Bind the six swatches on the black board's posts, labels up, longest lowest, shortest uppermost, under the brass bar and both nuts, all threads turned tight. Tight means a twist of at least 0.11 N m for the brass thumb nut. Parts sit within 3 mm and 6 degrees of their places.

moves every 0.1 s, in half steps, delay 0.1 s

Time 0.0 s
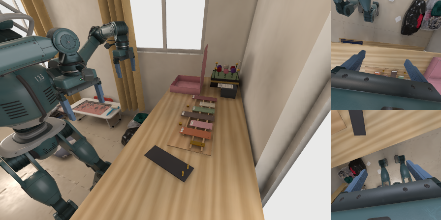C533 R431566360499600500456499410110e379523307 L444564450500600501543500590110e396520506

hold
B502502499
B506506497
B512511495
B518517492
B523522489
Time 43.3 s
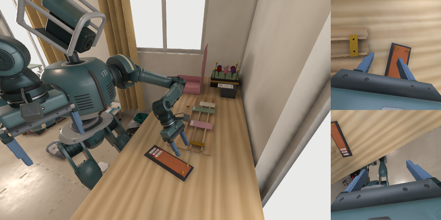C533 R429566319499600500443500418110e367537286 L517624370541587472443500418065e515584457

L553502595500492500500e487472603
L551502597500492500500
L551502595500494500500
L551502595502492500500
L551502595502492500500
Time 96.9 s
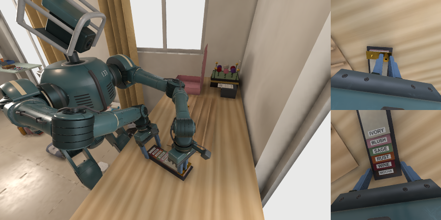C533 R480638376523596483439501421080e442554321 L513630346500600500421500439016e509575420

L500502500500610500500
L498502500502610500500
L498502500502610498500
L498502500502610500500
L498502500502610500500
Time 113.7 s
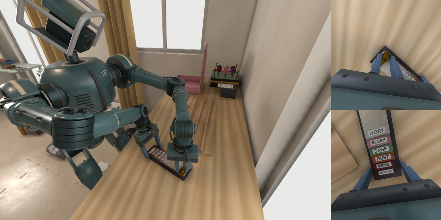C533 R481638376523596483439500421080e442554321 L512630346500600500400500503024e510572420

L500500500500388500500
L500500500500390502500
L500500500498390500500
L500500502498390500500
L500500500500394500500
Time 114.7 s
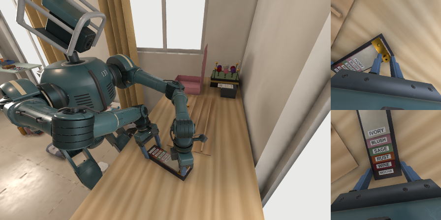C533 R481638376523596483439500421080e442554321 L513630346500600500519500402024e509577420

hold
L500500500500500500488
hold
hold
hold
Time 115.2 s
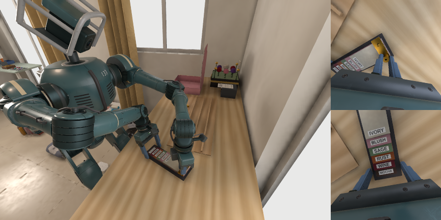C533 R480638376523596483439500421080e442554322 L513630346500600500520500402016e509577420

L500500500500518500500
L500500500500548500494
L500500500500576500500
L500500500500596498500
L500500500500606498500
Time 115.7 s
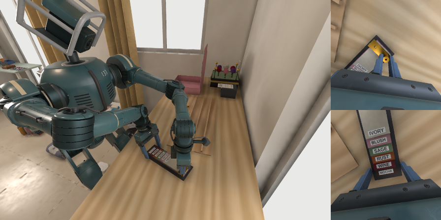C533 R480638376523596483439500421080e442554321 L513630346500600500487500401016e509576420

L500500500502610498500
L500500500502612498500
L498500500502610500500
L498500500502610500500
L498500500502612498500
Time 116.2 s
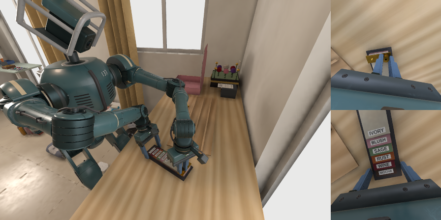C533 R480638376523596483439500421080e442554321 L513630346500600500409500459016e510574420

L498500500502610498500
L498500500502610500500
L498500500502612500500
L498500500502612498500
L498500500502612498500
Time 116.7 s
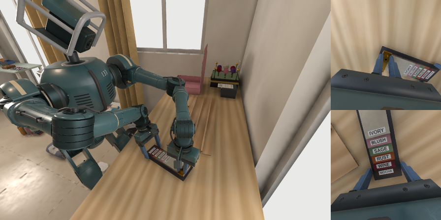C533 R480638376523596482438500421080e442554321 L513630346500600500419500558016e510572420

L498500502502612500500
L498500502502610500500
L498500502502610500500
L498500502502612500500
L498500502502610500500
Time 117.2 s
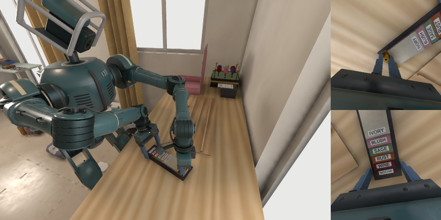C533 R480638376523596482438500421080e442554322 L513630346500600500510500599016e510570420

L498500502502610500500
L498500502502610498500
L498500502502600498500
L498500502502584498500
L500500502502558500500
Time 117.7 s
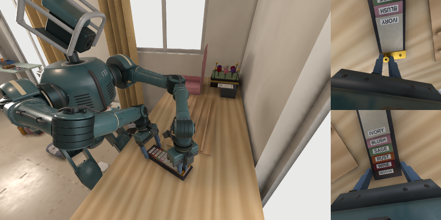C533 R480638376523596483439500421080e442554322 L513630346500600499590501544016e510569421

L500500502502526500500
hold
hold
L498500502502500500510
L498500502502500500508
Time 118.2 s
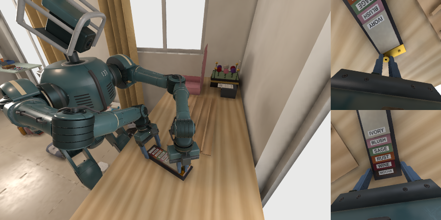C533 R480638376523596483439500421080e442554322 L513630346500600499598500519016e510569421

hold
hold
L500500500500494500500
L500500500500468500500
L500500500500438500500
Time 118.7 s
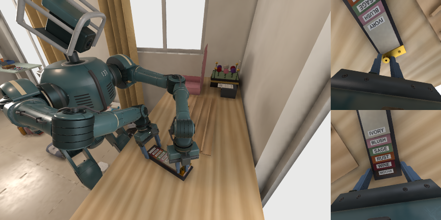C533 R481638376523596483439500421080e442554321 L513630347500600500598500521024e510569420

L500500498500412500500
L500500498498396500500
L500500500498390500500
L500500500498390502500
L500500500498390502500
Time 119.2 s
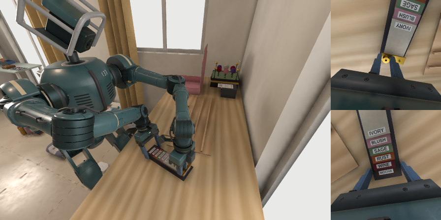C533 R481638376523596483439500421080e442554321 L513630346500600500551500586024e510570420

L500500500500390500500
L500500500500390500500
L500500500498388500500
L500500500498388500500
L500500500498388502500
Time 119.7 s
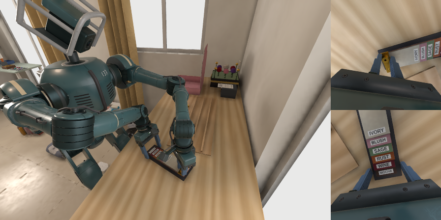C533 R481638375523596483439500421080e442554321 L513631346500600500452500588024e510571420

L500500500498390502500
L500500500500390500500
L500500500500388500500
L500500500498388500500
L502500500498390500500
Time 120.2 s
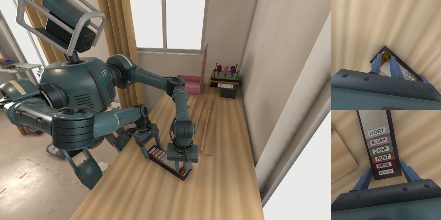C533 R481638376523596483439500421080e442554321 L512630346500600500400500503024e510572420

L500500500500390502500e496516500
L498500500500390502500
L500500500498388500500
L500500500498390500500
L500500500500394500500
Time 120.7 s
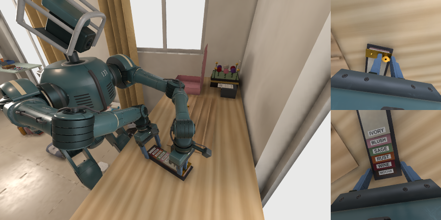C533 R481638376523596483439500421080e442554321 L513630346500600500448500415024e509575420

L500500500500408500500
L500500500500428500500
L502500502500458500500
L500500500
hold
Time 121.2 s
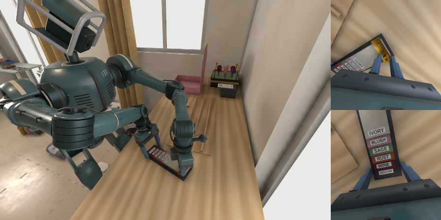C533 R481638376523596483439500421080e442554321 L513630346500600500519500402024e509577420

hold
L500500500500500500488
hold
hold
hold
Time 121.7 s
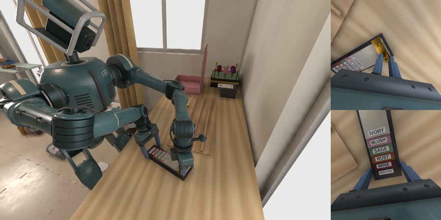C533 R480638376523596483439500421080e442554322 L513630346500600500520500402016e509577420

hold
L500500500500500500494
L500500500500518500500
L500500500500548500500
L500500500500576500500
L500500500502596500500
L500500500502606500500
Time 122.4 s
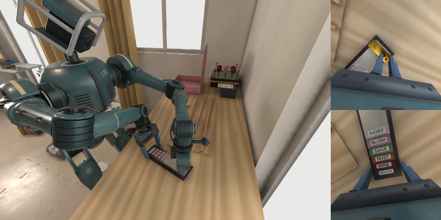C533 R480638376523596483439500421080e442554321 L513630346500600500487500401016e509576420

L500500500502608500500
L500500500502610498500
L500500500500610498500
L500500500500610500500
L500500500502610498500
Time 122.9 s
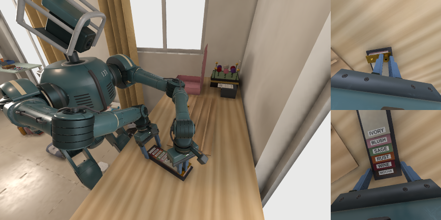C533 R481638375523596482438500421080e442554321 L513631346500600500409500460016e510574420

L498500500502612498500
L498500500502612498500
L498500500502610500500
L498500500502610500500
L498500500502612500500
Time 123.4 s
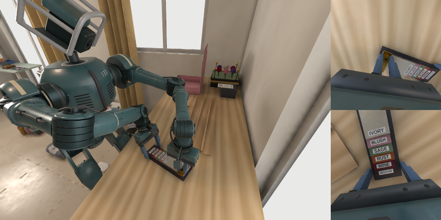C533 R480638376523596482438500421080e442554322 L513631346500600500419500558016e510572420

L498500500502612500500
L498500502502612498500
L498500502502610498500
L498500502502612500500
L498500502502612500500
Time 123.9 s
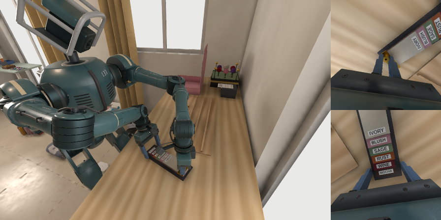C533 R480638376523596482438500421080e442554322 L513631346501600500510500600016e510570420

L498500502502610500500
L498500502502610500500
L498500502502600500500
L498500502502584498500
L500500502502558498500
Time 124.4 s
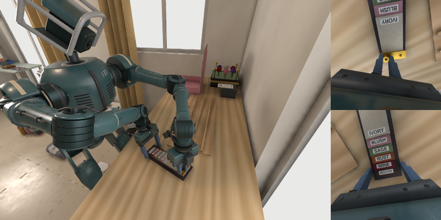C533 R480638376523596483439500421080e442554322 L513631346500600499590501544016e510569420

L500500502502526500500
hold
hold
L498500502502500500510
L498500502502500500508
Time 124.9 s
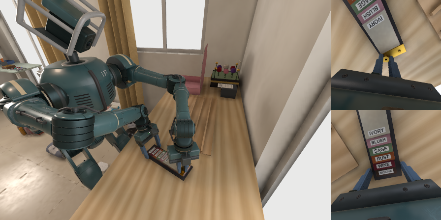C533 R480638376523596483439500421080e442554322 L513631346500600499598500519016e510569420

hold
hold
L500500500500494500500
L500500500500468500500
L500500500500438500500
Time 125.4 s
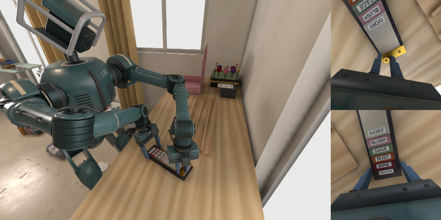C533 R481638376523596483439500421080e442554321 L513631347500600500598500521024e510569420

L500500500500412500500
L500500498498396500500
L500500498498390500500
L500500500498390502500
L500500500498390502500
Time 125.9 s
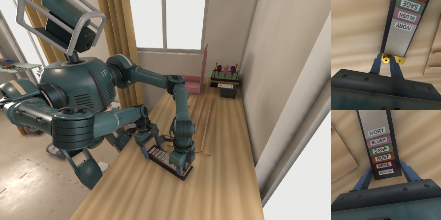C533 R481638376523596483439500421080e442554321 L513631346500600500551500586024e510570420

L500500500500390500500
L500500500500390500500
L500500500498388500500
L500500500498390500500
L500500500498390502500
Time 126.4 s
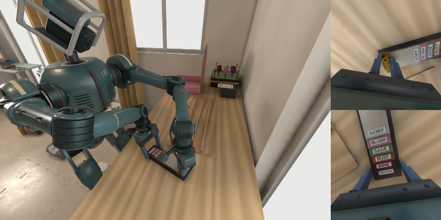C533 R481638376523596483439500421080e442554321 L512631346500600500452500588024e510571420

L500500500498390502500
L500500500500390500500
L500500500500388500500
L500500500498388500500
L502500500498390500500
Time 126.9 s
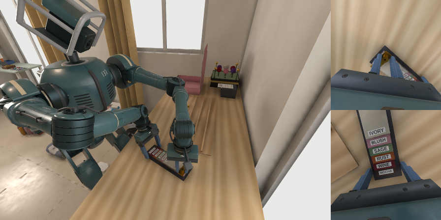C533 R481638376523596483439500421080e442554321 L512631346500600500400500503024e510572420

L500500500500390502500e496516500
L500500500500388502500
L500500500500390500500
L500500500498392500500
L500500500498394500500
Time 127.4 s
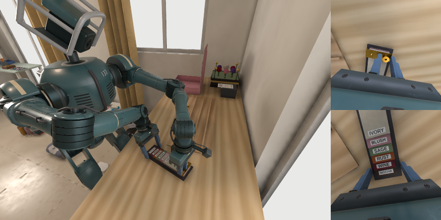C533 R481638376523596483439500421080e442553321 L513630346500600500447500415024e509575420

L500500502500408500500
L500500500500428500500
L500500500500458500500
hold
hold
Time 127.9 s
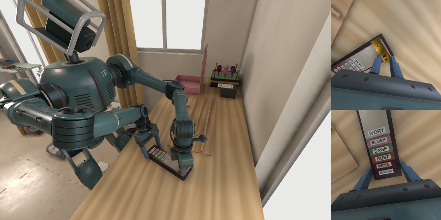C533 R481638376523596483439500421080e442554321 L513631346500600500519500402024e509577420

hold
L500500500500500500484
hold
hold
hold
L500500500500518500500
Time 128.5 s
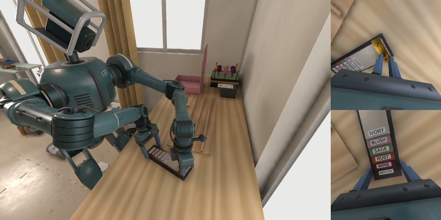C533 R480638376523596483439500421080e442553322 L513631346500600500520500402016e509577420

L500500500500548500500
L500500500500576500500
L500500500502596500500
L500500500502606500500
L500500500502610498500
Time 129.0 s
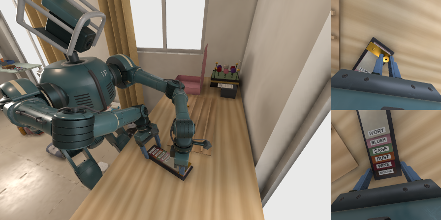C533 R481638376523596483439500421080e442554321 L513631346500600500468500405015e509576420

L500500500502610498500
L500500500502610500500
L500500500502612500500
L498500500502610498500
L498500500502610498500
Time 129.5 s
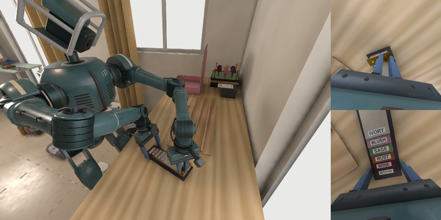C533 R481638375523596482438500421080e442554321 L513631346500600500402500480015e510573420

L498500500502612498500
L500500500502612498500
L498500500502610500500
L498500500500610500500
L498500502500612498500
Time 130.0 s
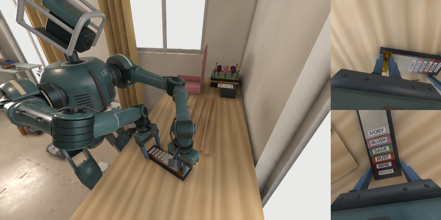C533 R480638376523596482438500421080e442554322 L513631346500600500433500574015e510571420

L498500502502612498500
L498500502502612498500
L498500500502612500500
L498500502502614500500
L500500502502614500500
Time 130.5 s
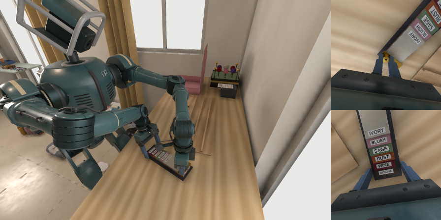C533 R480638376523596482438500421080e442554322 L513631346500600500529500596016e510570420

L502500502502612498500
L502500500500602498500
L500500500500586500500
L500500500502560500500
L500500500502528500500
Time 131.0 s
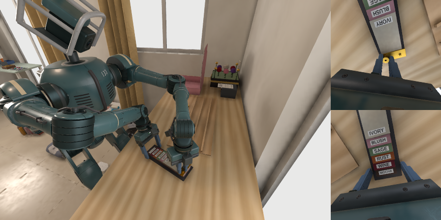C533 R481638376523596482438500421080e442554321 L513631346500600499595500532017e510569420

hold
hold
L500500500500502500517
hold
hold
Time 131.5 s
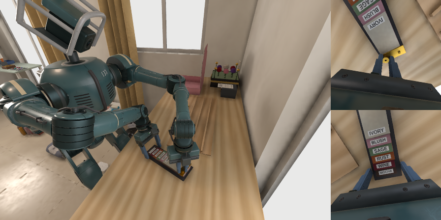C533 R481638375523596482438500421080e442554321 L513631346500600500598500520022e510569420

hold
L500496502
L500476504
L503456510500496500500
L509454540500480500500
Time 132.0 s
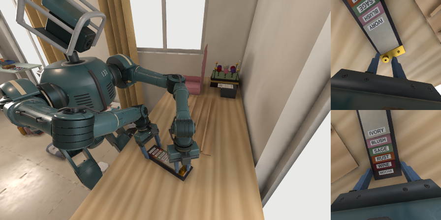C533 R481638375523596482438500421080e442554321 L513629347500600500598500519033e511568421

L515466573500464500500
L518486595498454500500
L519500603500450500500
L519506607500450500500
L521508607500450502500
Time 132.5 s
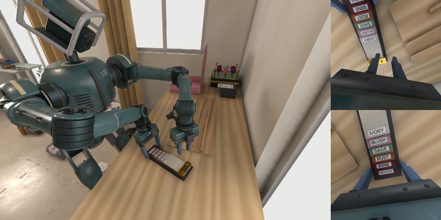C533 R481638375523596482438500421080e442554321 L516622367500600500586500550033e517564441

L521508609500450502500
L521506609500450500500
L521506607502448500500
L519506607502448502500
L519506607500450502500
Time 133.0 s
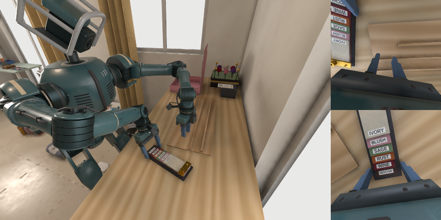C533 R481638375523596482438500421080e442554321 L521623396501600500553500585033e517565470

L521506609500450500500
L521506609500450500500
L519506609500450500500
L519506609500450500500
L521506607502450502500
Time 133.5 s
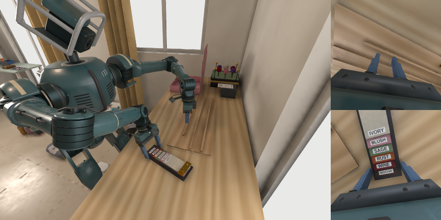C533 R481638375523596482438500421080e442554321 L526625426500600499507501600033e505564497

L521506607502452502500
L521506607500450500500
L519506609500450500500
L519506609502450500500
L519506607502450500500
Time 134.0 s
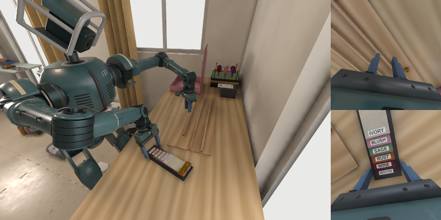C533 R481638375523596482438500421080e442554321 L531627455500600500461500592033e489561515

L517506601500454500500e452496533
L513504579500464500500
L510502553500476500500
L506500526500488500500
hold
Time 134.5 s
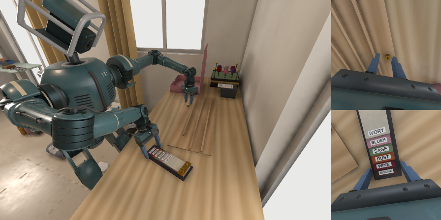C533 R480638376523596482439500421080e442554321 L535628478500600500429500571033e478559522

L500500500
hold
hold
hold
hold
